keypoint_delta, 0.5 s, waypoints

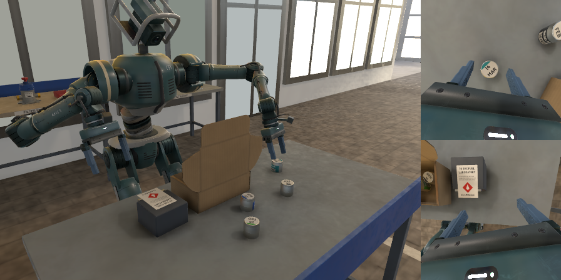R -299 398 863, 30 93 -22, -57 -1 -82, 110. L 289 515 1215, 26 94 -22, -66 1 -75, 72. Base. Camera 596, 0 35 94, 100 0 0

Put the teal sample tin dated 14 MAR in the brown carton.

R500500500 L500552502 B500500500
